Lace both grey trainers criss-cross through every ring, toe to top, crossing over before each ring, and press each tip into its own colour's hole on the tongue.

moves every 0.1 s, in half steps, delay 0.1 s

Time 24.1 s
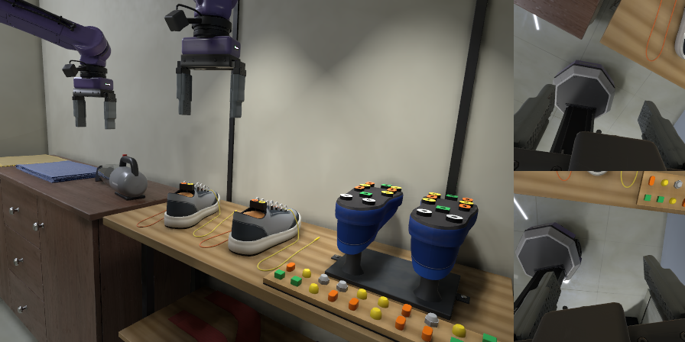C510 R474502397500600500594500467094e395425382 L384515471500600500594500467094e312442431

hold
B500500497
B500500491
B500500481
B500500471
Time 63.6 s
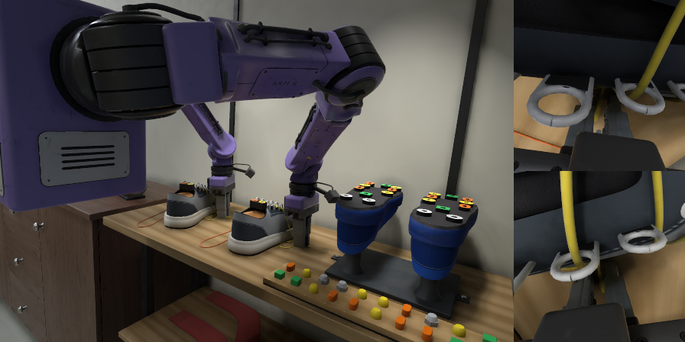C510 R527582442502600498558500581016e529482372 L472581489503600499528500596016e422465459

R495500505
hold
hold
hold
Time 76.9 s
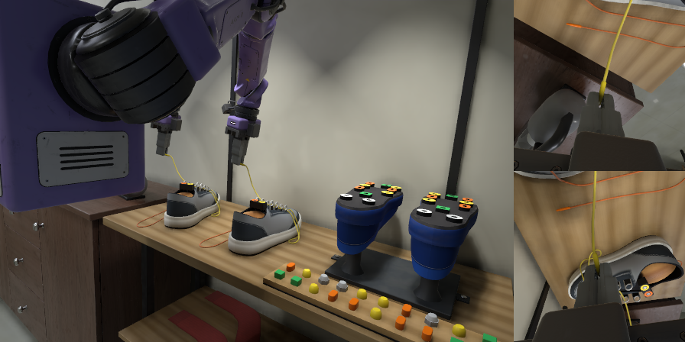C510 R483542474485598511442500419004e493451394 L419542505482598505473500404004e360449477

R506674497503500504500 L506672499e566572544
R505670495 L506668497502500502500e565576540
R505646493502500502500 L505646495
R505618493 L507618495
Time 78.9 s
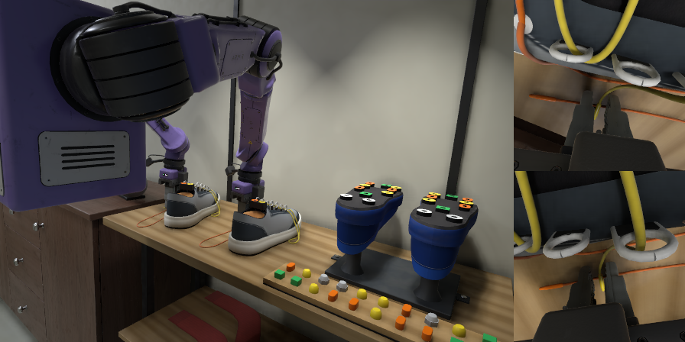C510 R492580469498600502441501419016e491470405 L429580503497600501473500404016e371469487

hold
hold
L500500500500500498500
R500500500 L500500500
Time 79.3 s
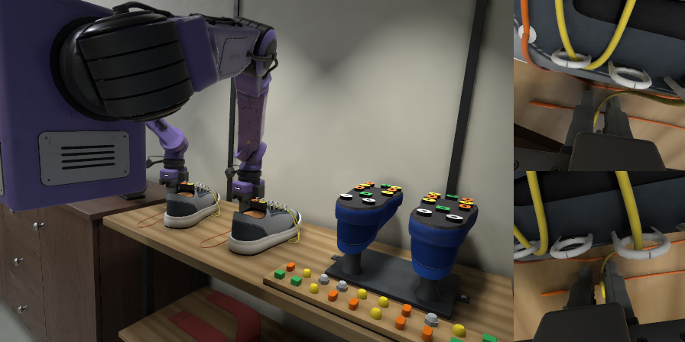C510 R493580468500600500442500419016e490470405 L430580502500600500473500404016e370469487

hold
hold
R498504500500504500500 L500502498500506500500
R498506500500508500500 L498506498500512500500
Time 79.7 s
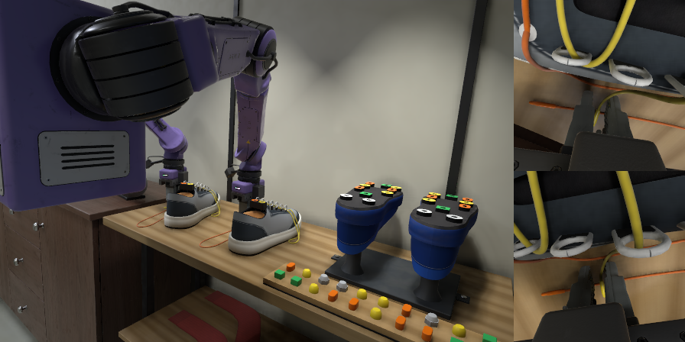C510 R492580468500600500441500419016e490470405 L430580502500600500472500404016e370469487

R498506500500508500500
R498504500500506500484 L498504500500508500484
hold
hold
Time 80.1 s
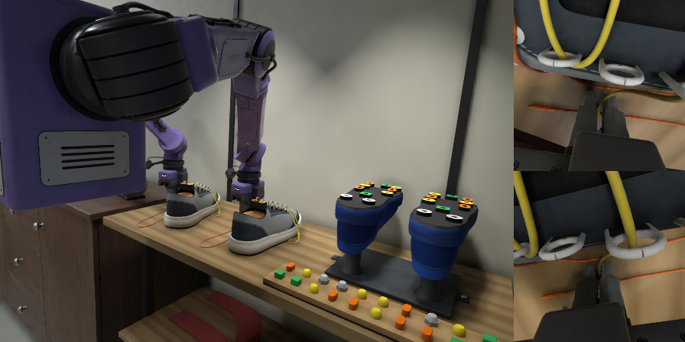C510 R492581468500600500438500421004e490470405 L430581502500600500467500405004e369470487

hold
R500496500 L500498498500498500500
R500482500500494500500 L498482498500494500500e489494498
R500462500500486500500 L500462498500484500500e485482494
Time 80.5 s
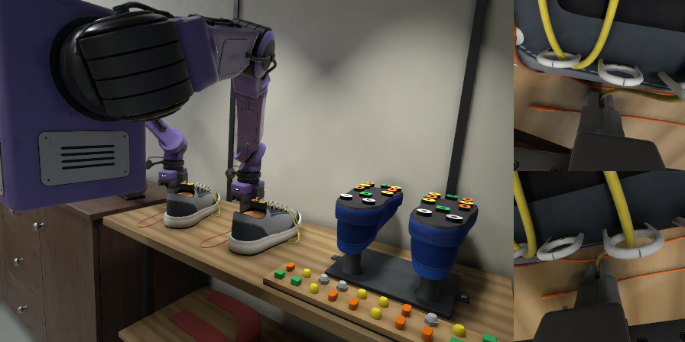C510 R492580468500600500439500421004e490470405 L430581502500600500468500405004e369469487

R501436496500468498500 L502434498500468500500e478462487
R505412493500446498500 L505412495500446498500e479446481
R510392484497414494500 L515392492499414494500e481426471
R517380477496386488500 L524382484500386490500e488412459
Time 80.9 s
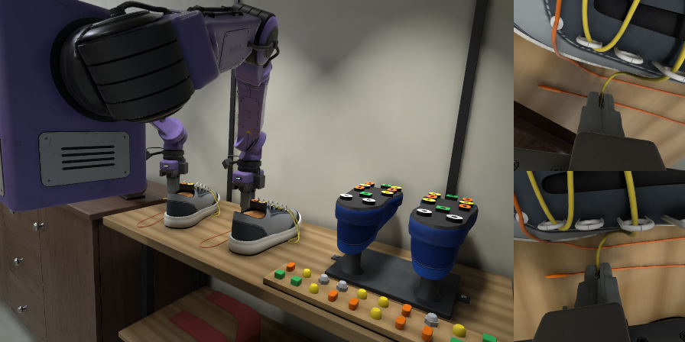C510 R493569468502600500460501408004e492462401 L431569502502600500493501400004e366462485

R522382472498366484500 L529384481502366486500
R523394468499358484500e544432430 L533394479506358485500
R523416466503356483500e557450426 L531418477508354487500
R523440466506354485500e569468422 L533440477510354488500
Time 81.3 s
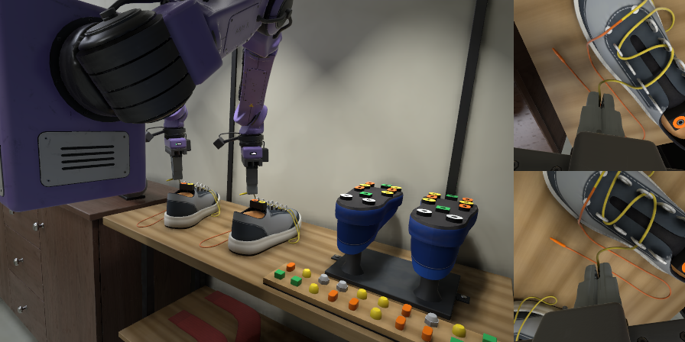C510 R496551463509600504533501405004e498451391 L435551499507600506562501422004e368446475

R521466468508354487500e581490420 L531466477513354490500
R521484466511354490500 L531482477515354494500
R519494467513354492500 L528494475516352498500
R517498465514354496500e599550409 L528498473516352499500e639474393
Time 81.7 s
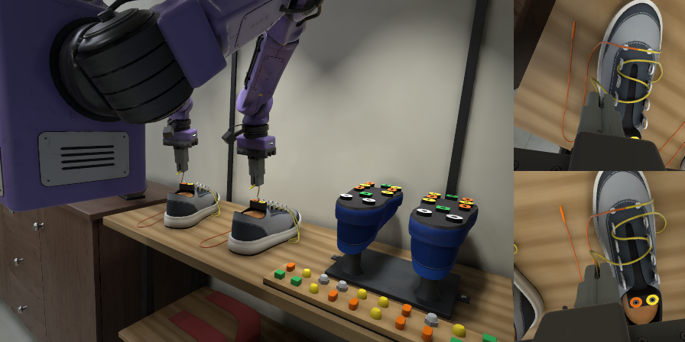C510 R499547458507598516591501457004e511450378 L440547495501598518599501490004e385434460

R515500465514354498500e597568410 L528500473516354501500e630496402
R515502467512362500500e588580417 L526500474515362504500e613514417
R512506474510388500500 L519506479511388504500e586522444
R508512485506420501500 L512512486507420503500
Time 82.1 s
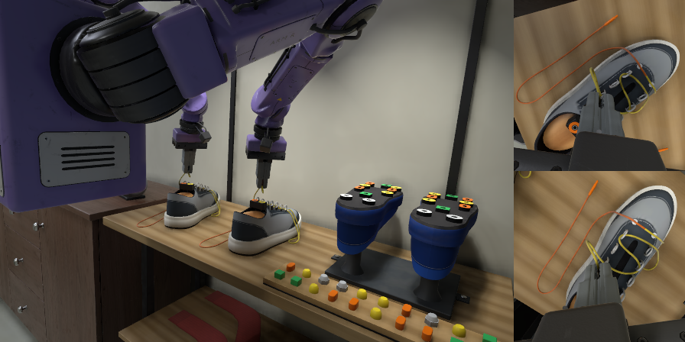C510 R502547452492597523595501531004e526461365 L444547491484597520579500561004e404434447

R503520493502452500500 L505522493502452502500
R500524498500472500500 L500524498500472500500
R498520500500486500500 L498520500
hold
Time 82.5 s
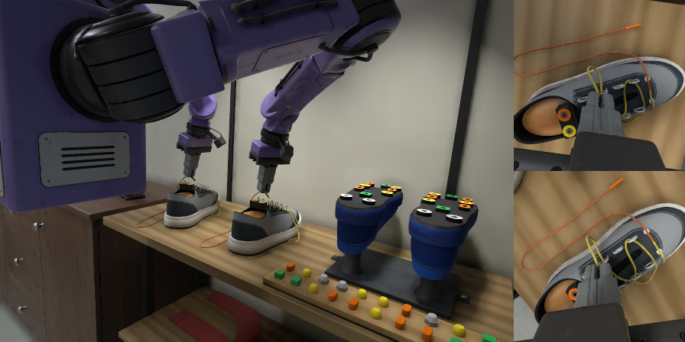C510 R502550452487597521586501551004e528466364 L445550490479596517564500577004e409437445

R500504500
hold
hold
hold
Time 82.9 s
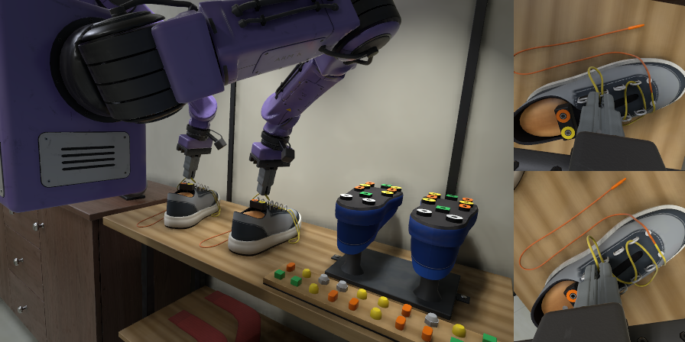C510 R502551452486597521585501552004e528466364 L445551490479596517563500578004e410438446

R502502498 L502504498
R505506493498500498500 L505506495500498498500
R506508487 L511508492
R510508484497498496500 L515508490497500496500
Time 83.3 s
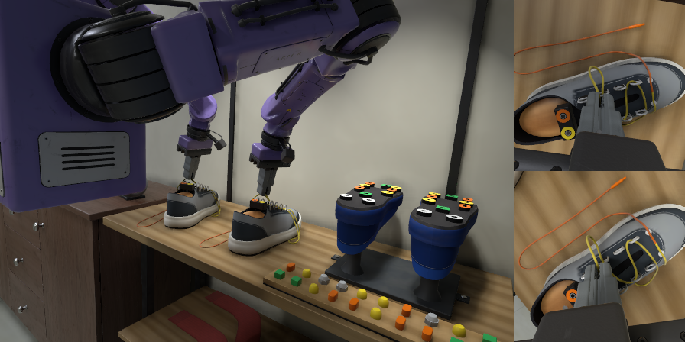C510 R503552451487597521585501552004e528467364 L446552490480596517563500578004e410438446

R509506482498498498500 L516506487
R509506482495498497500 L514506488497500496500
R508506485489494494500 L512506488493494491500
R504508485482488489500 L510508488487486484500
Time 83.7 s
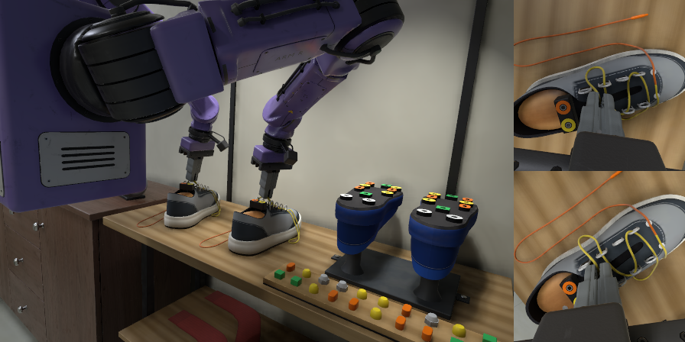C510 R504553448488598518585500553004e529466363 L448553488482597515562500578004e411439446

R502510488475476482500 L506512489482474475500
R500512488468464477500 L504514489479464467500
R500512490467452471500e468494564 L502512489480454465500
R498512490469450472500 L502510489482450464500
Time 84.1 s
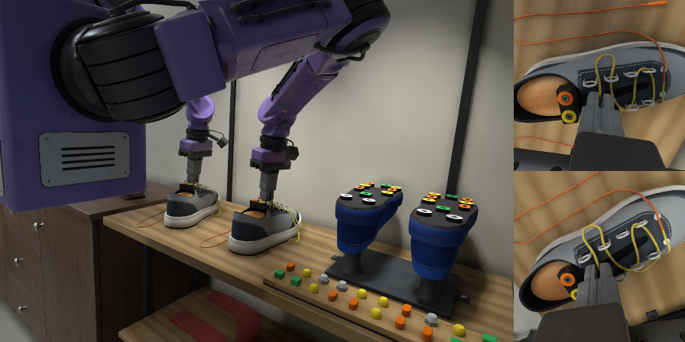C510 R505555446498600502575500566004e525465371 L449555486495600503548500588004e404438452

R499508492478460479500 L501506494488460476500
R499504494490478487510 L501504496494476485510
R501502496497490494509 L500500498497490494509
R502500498 L502500498
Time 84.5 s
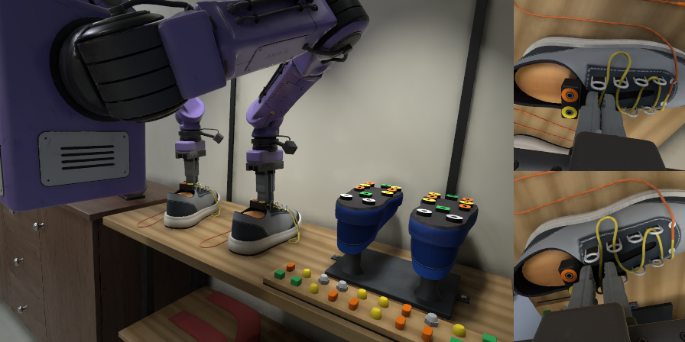C510 R504556445507600494562500578013e522464376 L449556485507600498532500595013e400437456

R502500500500500500500
R500498500500500502500 L500498500
R498486502503498506500 L498486502501498504500
R498474502507494509500 L498474502503494508500
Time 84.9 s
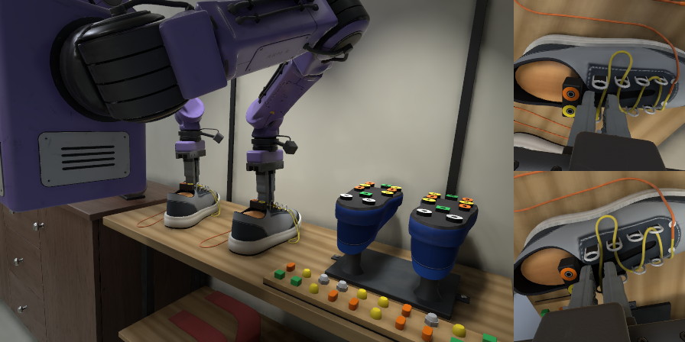C510 R504555445507600494562500579013e522464376 L449555485506600498532500595013e400437456

R500466502510492513500 L500466502504492512500
R504466497510492513500 L504466499504492512500e510490474
R516476483507494509500 L521476495e515498481
R528488469 L541488488e524508488
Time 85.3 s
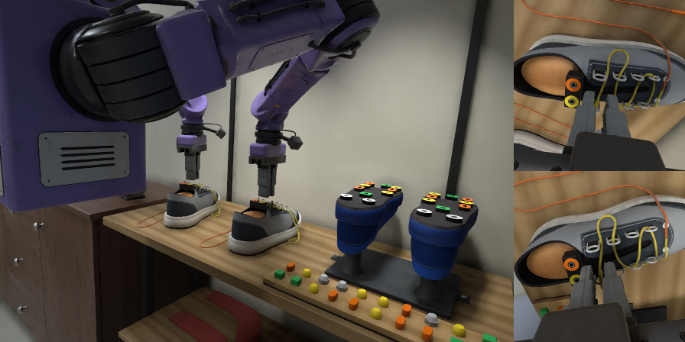C510 R505550445501600499559500581013e525464370 L450550485501600500528500596013e401435452

R536498460 L552498484500498502500e533514489
R536502456 L552502482e533516491
R527502467 L538502486
L521502493
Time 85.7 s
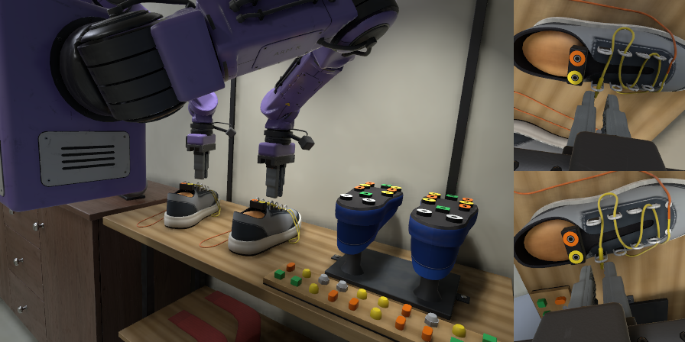C510 R511550439500600500558500581013e528464363 L458550483500600500527500596013e406437450

R503500493
hold
hold
hold
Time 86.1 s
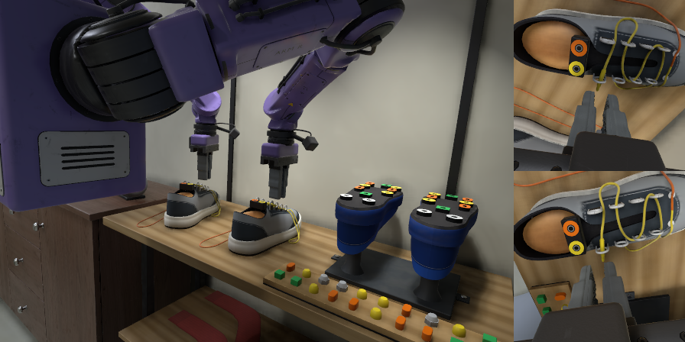C510 R511550438500600500558500581013e528464362 L459550483500600500527500596013e407438450

R505510503 L500508498
R505518507 L499516496
R504528510 L495526497
R501530508 L496530499
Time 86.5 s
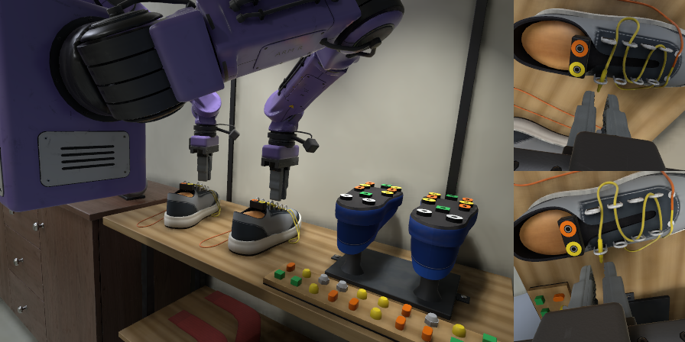C510 R512552439500600500558500581013e528465363 L459552482500600500527500596013e408439450

R501528506e504520510 L496528501
R500522502 L498522500
R498514502 L498514500
R498508500500500500487 L498508500500500500487
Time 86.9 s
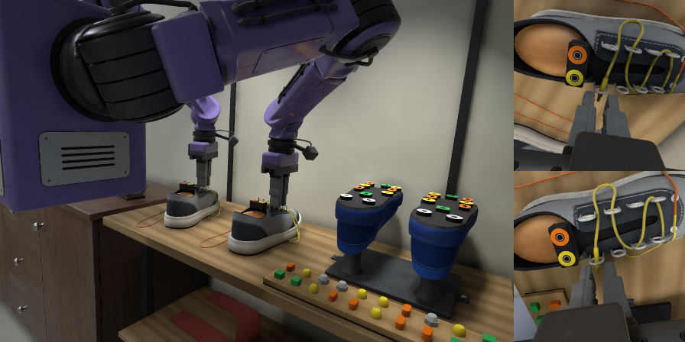C510 R512556439500600500558500581013e528467364 L458556482500600500527500596013e409440451

hold
L500500500
hold
R502500498 L502500498
R509498493 L512498496
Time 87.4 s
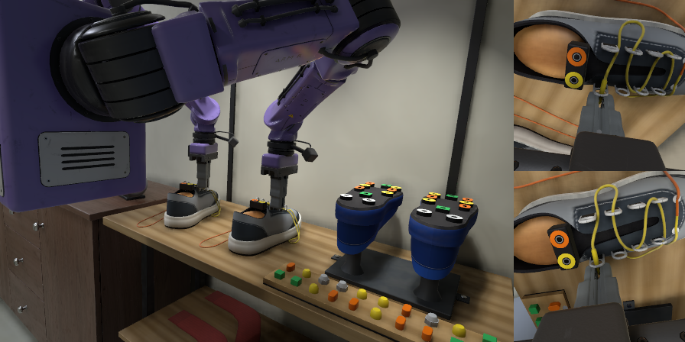C510 R512556439500600500558500581004e528468365 L458556482500600500527500596004e409441451

R520498485 L523496492
R532496475 L539494488500502500500
R541498465500508500500 L549496480500510498500
R540504445495538497500 L557504461497540494500
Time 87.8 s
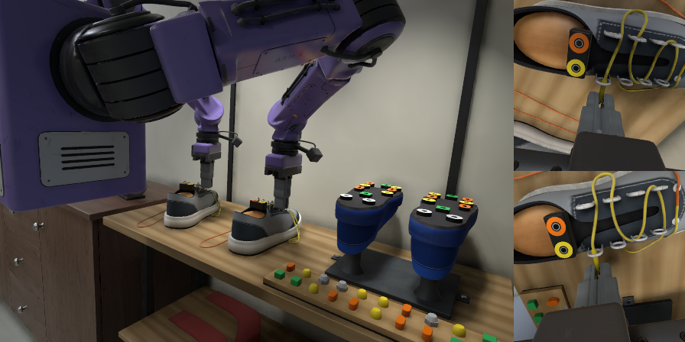C510 R515556436500600500559500581004e530467361 L463556481500600500528500596004e411442450

R533512426491574493500e505480455 L557512440496574490500
R517518412489606492500e500472460 L548522420492606489500e497520531
R499524405487624494500e496470462 L536526409492622489500e492524540
R477528404489626496500e494468464 L515532400491624491500
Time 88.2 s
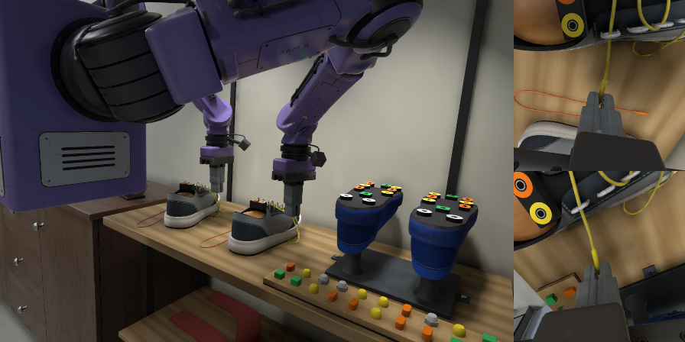C510 R519558424502600495589500545004e530464354 L471559470503600496569501572004e412445453

R458534403492620499500 L496534395493620495500
R442538402496612501500 L478540386496610499500
R434542401498602500500e494478462 L471542383498602498500
R440546414498588500500e498488472 L472546397500588500500
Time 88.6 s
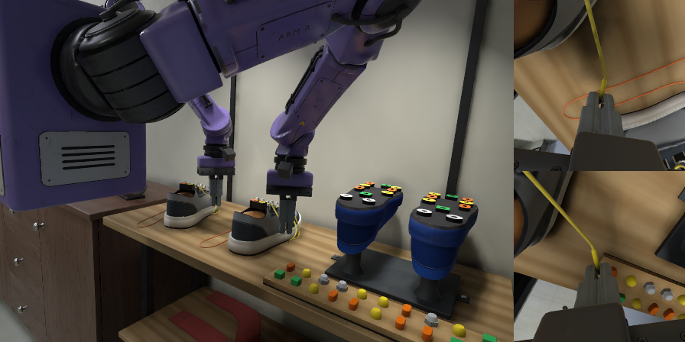C510 R512564409499600492599500484004e529459348 L469565453501600492598500518004e413447455

R456552440498574500500 L478550426500572500500
R484560490496558503500 L487560484496556501500
R508568535494544503500 L495568535494542501500
R524568565493530505500 L501566571492530501500
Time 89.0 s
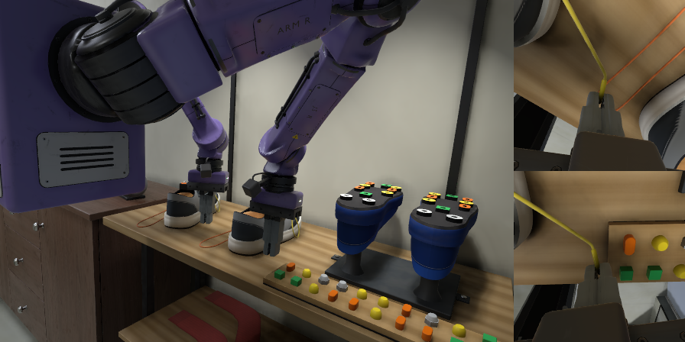C510 R508573403495600492587500450004e529460351 L467573446498600491598500482004e416453457

R526558573493520505500e502552579 L502558579492520501500
R519538554497512505500e502540550 L501538559496512501500
R511518529498506502514e502524526 L499520531498506500514
R504506510
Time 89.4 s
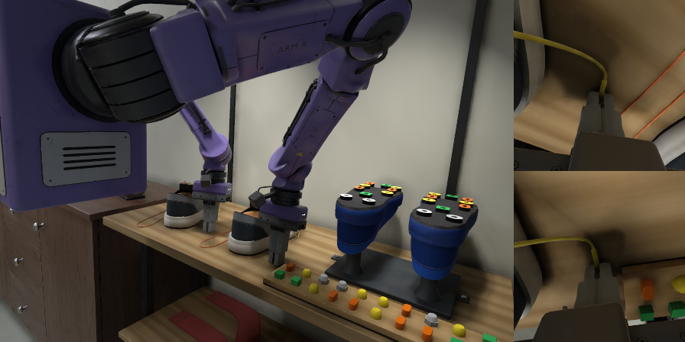C510 R511581413491599488582500442018e530467361 L467581456496599487596500473004e415462465

hold
hold
R500500502 L500500502
hold
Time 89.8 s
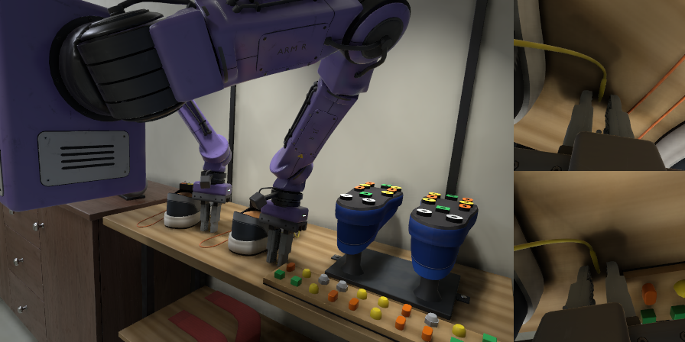C510 R511581413491599488581500442018e530467361 L467581456496599487596500472018e415462465

hold
hold
hold
R500472500506494497500 L500472500504506497500
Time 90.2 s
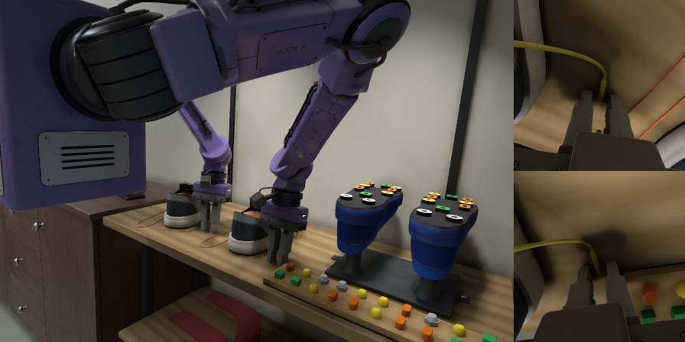C510 R511581413491599489582500442018e530467361 L467581456496599487596500473018e415462465

R500442502509486493500 L500444500510514496500e482454487
R501408506513472492500 L499408506513528494500
R498386514515456492500e491448441 L494384515515546494500
R498368541515428494500e492458449 L484368541513572494500
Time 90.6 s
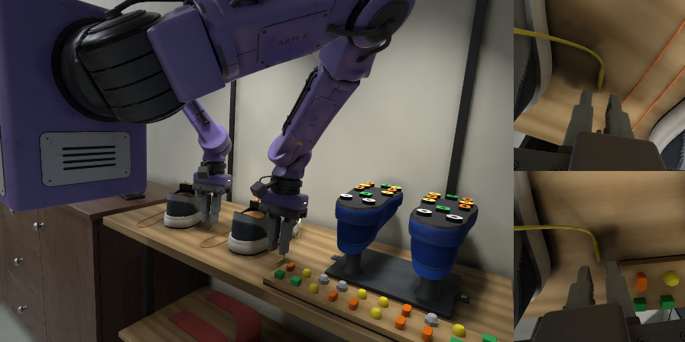C510 R511570414496600494588501452018e529461355 L467570457498600493592499461018e411454463

R498362567514402496500e493472471 L476362567511598494500
R495380594510380498500e493490509 L464380591507620495500
R488406613506368499497e493506546 L450408607505632495497
R472440632504360499500e488524589 L428442619502638498500
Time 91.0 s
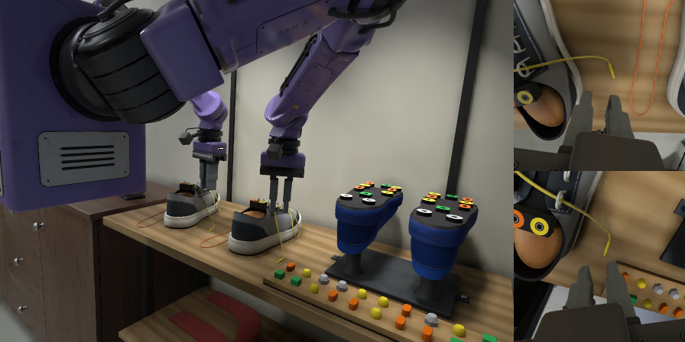C510 R511550426500600499600500508018e528458353 L462550468500600499556500417015e393447470

R457464649502358500500e480538619 L407466630502642500500
R444482659502358502500e469548635 L393484632500642502500
R436492660500358502500e459560636 L387496631500644502500
R440508647502356502500e455572627 L395508620500644502500
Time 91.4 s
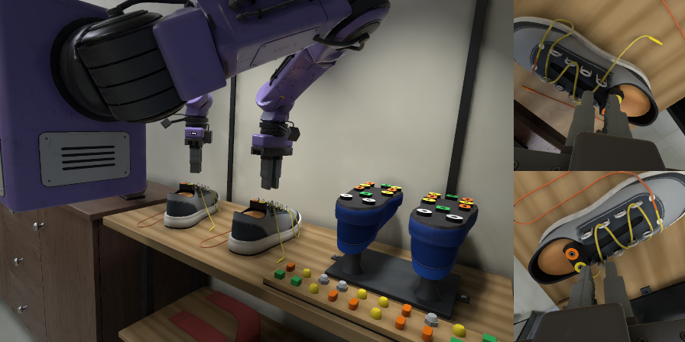C510 R504545450500600499565501576015e523464373 L447545488501600500482500402015e371455481

R447524628502354502500e453582613 L407524606500646502500
R459552610502354502500e452592597 L423550591502646502500
R467578596502354500500e450602583 L434578581502646502500
R475600583502362500500e448608571 L448600571500640500500
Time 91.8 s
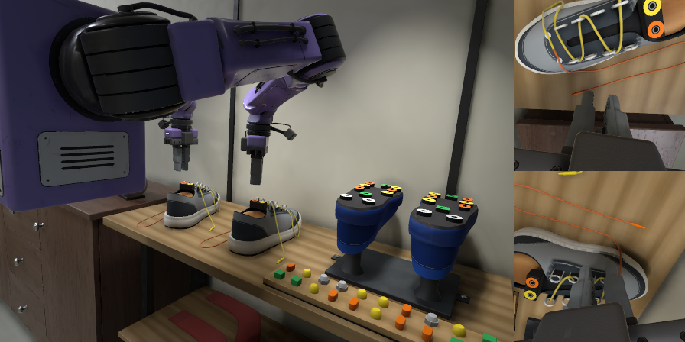C510 R496551469500600499492501600015e516477390 L434551504500600500417500444015e357468486

R482614568502370500500 L461612559500630500500
R491620548502390500500 L476616542500610500500
R501616530502410500500 L490612528502590500500
R507602517504432499500 L501598516502568500500
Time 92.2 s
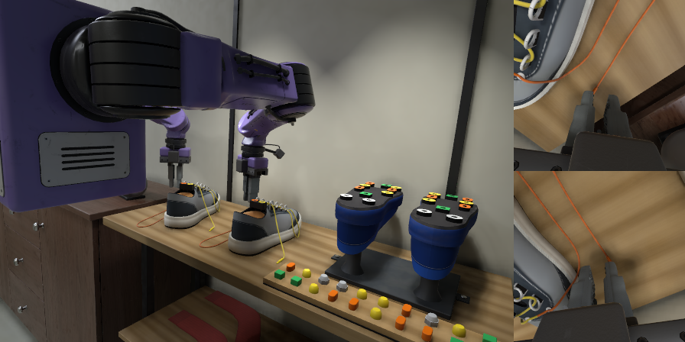C510 R494568478500600498433501575015e508493398 L429569512500600499400500505015e356480488

R507582509502452500500 L504580510502550500500
R505554505502470500500 L503552506
hold
R500512500
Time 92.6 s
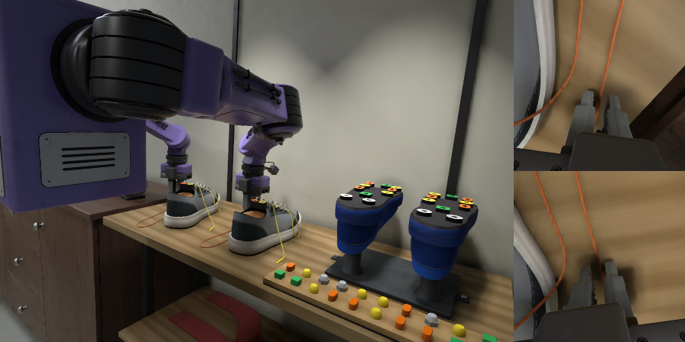C510 R495579479500600499419501558015e504500400 L429579514500600500404500527015e360484489

hold
hold
L500500500500500500500
L500500500
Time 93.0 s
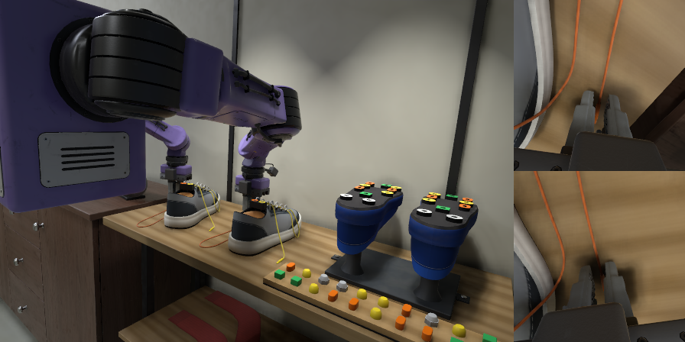C510 R495579479500600499418501558015e504500400 L429579514500600500404500527015e360485489

R500502500 L500502500
R498506500 L500506498
R498510500 L500512498
R498514500 L498514498
R498514500 L498514498500502500500
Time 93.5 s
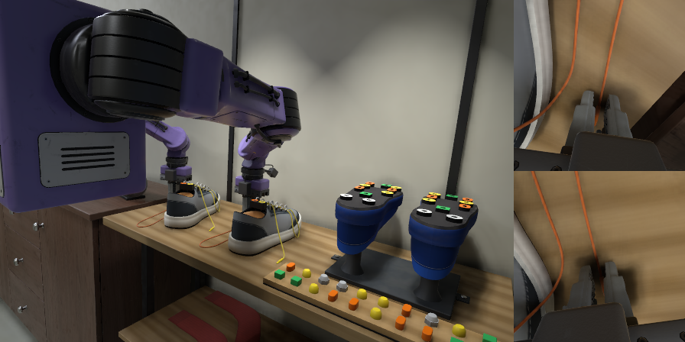C510 R495581479500600500418501558015e504501400 L429581514500600500404500527015e360485489

hold
R500504500500498500485 L500504500500500500485
L500500500500500500500
hold
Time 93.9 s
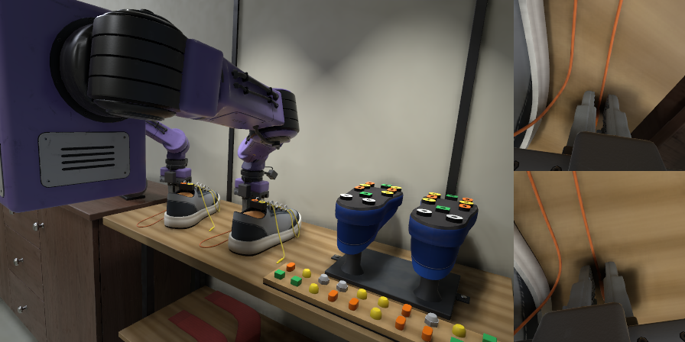C510 R494582479500600500418501557015e503501400 L429582513500600500404500527004e360485489

hold
hold
hold
hold
